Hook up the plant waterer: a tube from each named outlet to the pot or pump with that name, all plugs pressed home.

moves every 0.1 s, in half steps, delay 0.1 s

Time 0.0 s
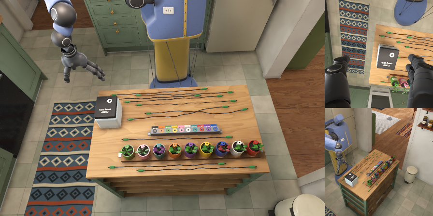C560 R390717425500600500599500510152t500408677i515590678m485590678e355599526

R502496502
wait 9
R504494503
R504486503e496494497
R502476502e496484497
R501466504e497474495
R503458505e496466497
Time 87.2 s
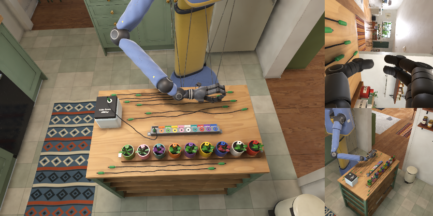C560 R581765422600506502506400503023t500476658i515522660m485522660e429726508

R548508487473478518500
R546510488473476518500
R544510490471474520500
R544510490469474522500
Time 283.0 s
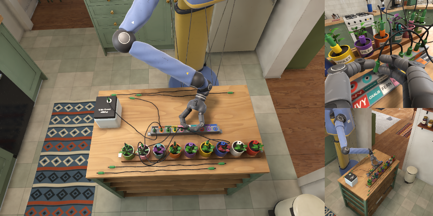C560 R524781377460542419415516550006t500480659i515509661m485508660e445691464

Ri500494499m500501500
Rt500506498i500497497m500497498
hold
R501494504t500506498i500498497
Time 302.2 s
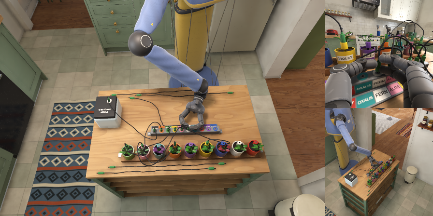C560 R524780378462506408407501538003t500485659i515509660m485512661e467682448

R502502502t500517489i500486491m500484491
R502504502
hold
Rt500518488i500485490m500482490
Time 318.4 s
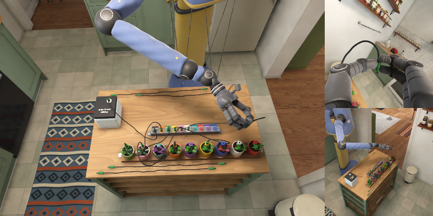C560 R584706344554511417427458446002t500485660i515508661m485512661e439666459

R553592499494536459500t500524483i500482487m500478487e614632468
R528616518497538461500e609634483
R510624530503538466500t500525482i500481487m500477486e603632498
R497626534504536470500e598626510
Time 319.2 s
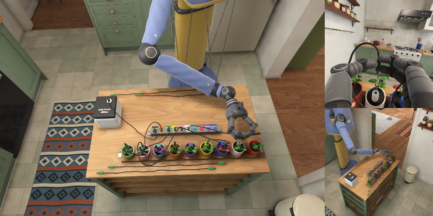C560 R589752350510500401401498490002t500485660i515508661m485512661e479714459

R499556510501518496500
R499532508500512498500
R499512506
R501502504
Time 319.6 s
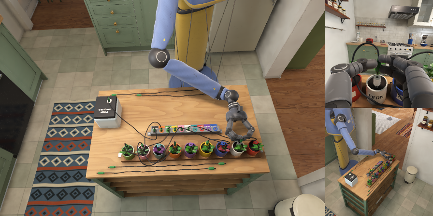C560 R588761351501499400400500499002t500485660i515508661m485512661e487721461

hold
hold
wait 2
R501498504
R501502504498500502500
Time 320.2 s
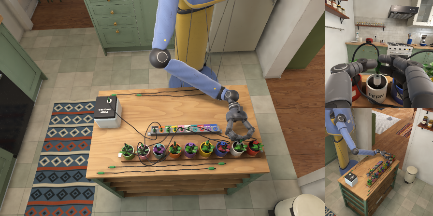C560 R588761351501500400400500499002t500485660i515508661m485512661e488721461

R501506504495500503500
R501508504
R502508502
R502508502
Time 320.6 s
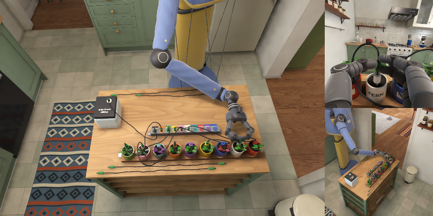C560 R588763352501498400400499499002t500485660i515508661m485512661e489723462

R501506504
R502504502
hold
hold
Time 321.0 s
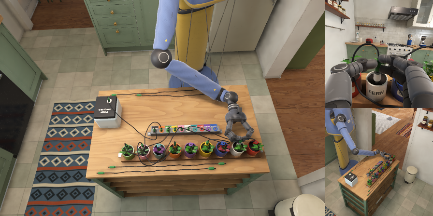C560 R588764352501498400400499499002t500485660i515508661m485512661e490723462

hold
hold
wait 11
R502512502e506502501
R502524502e510508503
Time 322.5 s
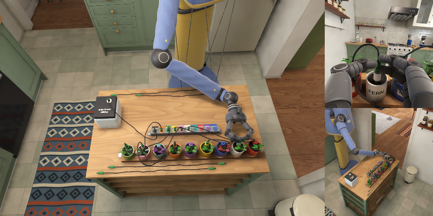C560 R588766351501498400400499499002t500485660i515508661m485512661e490723462

R501528504e509510505
R500524502
R500524502
hold
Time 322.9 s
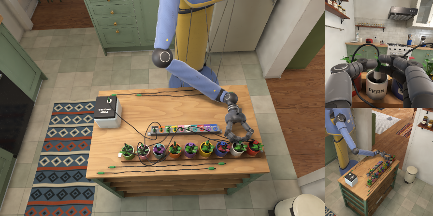C560 R588766351501497400400500499002t500485660i515508661m485512661e491724462

R500512502
R499502504
R499500504
hold
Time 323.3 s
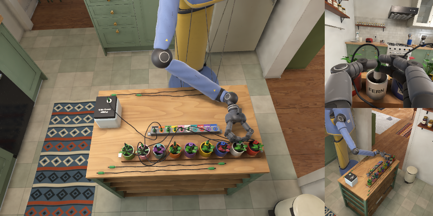C560 R588766351501498400400499499002t500485660i515508661m485512661e490724462

hold
R501494504
hold
hold
hold
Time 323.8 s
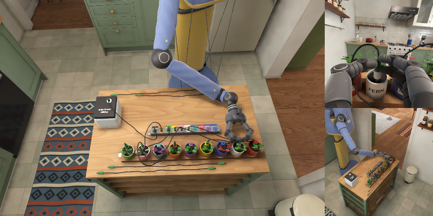C560 R588766351501498400400499499002t500485660i515508661m485512661e490724462

Rt500523483i500482487m500478487
R499498504t500514490i500492492m500488492
R500500502t500499496i500507497m500503497
Rt500492499i500514499m500510498
Rt500490500i500515500m500511499
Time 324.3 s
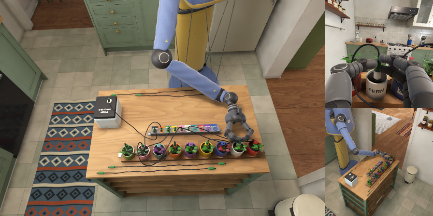C560 R588766351501498400400499499005t500485658i515511659m485513660e490724462

R501500504t500490502i500511502
Rt500496501i500504501m500504501
Rt500499500m500500501
Rt500502500i500499500
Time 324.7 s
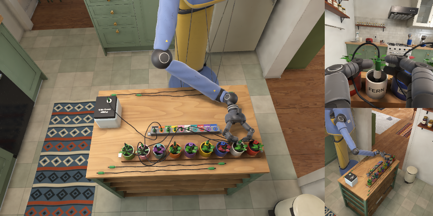C560 R588766352501498400400499499024t500475659i515523660m485522660e490724462

Rm500499500
Rt500501500
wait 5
R501496504
R501496506
hold
hold
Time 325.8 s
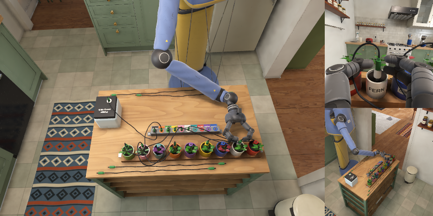C560 R588766352501498400400499499023t500477659i515522660m485522660e490724462

R498492526504496501500
R499486552508488501500e445482500
R497476576509480507500e419464501
R500468589509474520500e405452501
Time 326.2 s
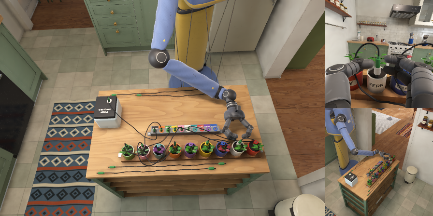C560 R588765359507502400400498493023t500477659i515522660m485522660e480720463

R504472587507466537500e402436496
R509482580503462553500e406424493
R511490568497460562500e416420492
R513496562493458564500e426420492
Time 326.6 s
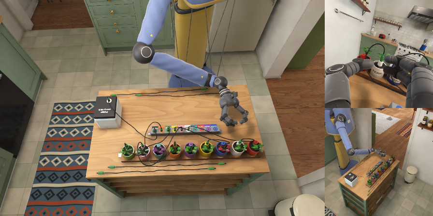C560 R589761377529512405410468469023t500476659i515522660m485522660e461706461

R514500561491456561500e434420493
R512500560491456563500e438418495
R512502558489456561500e448422495
R512504556485454561500e454422494
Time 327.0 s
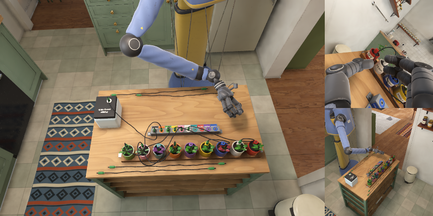C560 R592762390548524416448430451023t500476659i515522660m485522660e449690460

R511506554486454559500e462426495
R513506554484452556500e467424493
R513508554484450554500
R510508556482450556500
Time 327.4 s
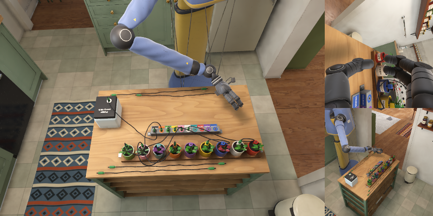C560 R595764402561538430500412452023t500476659i515522660m485522660e444676458

R509510554480448554500e490434488
R511510552481446552500
R509510552481446550500
R507512551483444548500e513440480
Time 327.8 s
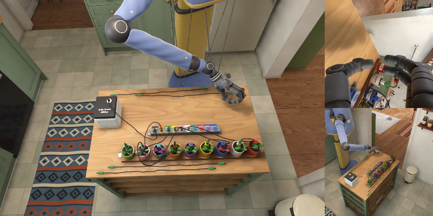C560 R597767414566553447548416476023t500476659i515522660m485522660e443664456

R507512549481442548500e524436473
R507512548481442546500e534442471
R505514547482442544500e541446469
R503514547482440544500e536470477
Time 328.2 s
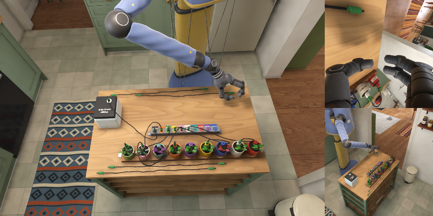C560 R598771425564569466576437515023t500476659i515522660m485522660e450653450

R506512545484438544500e544470472
R502512543486438542500e561462466
R502514541486436540500e578450461
R503516539486438540500e572474464
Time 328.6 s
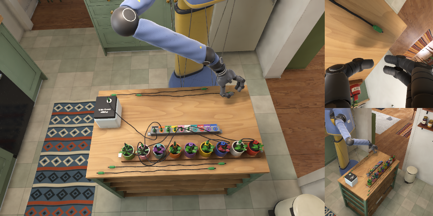C560 R598775435552583483574465557023t500476659i515522660m485522660e461645443

R503516537486436540500e586480466
R499518536490436541500
R499518532492434541500
R502522529492438539500e620480466
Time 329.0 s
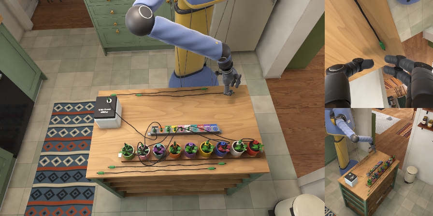C560 R597780443532595495545490589023t500476659i515522660m485522660e482640436

R501528522495446538500e611504473
R502530516497456536500e610512479
R503532510500470530500e605508485
R503528505501484524500
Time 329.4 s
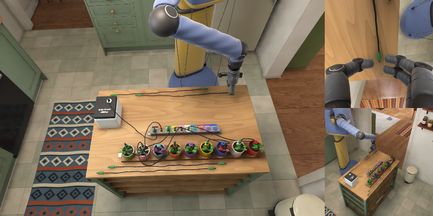C560 R597786447508600500510500600023t500476659i515522660m485522660e504640431

R504518503500492514500
hold
hold
hold
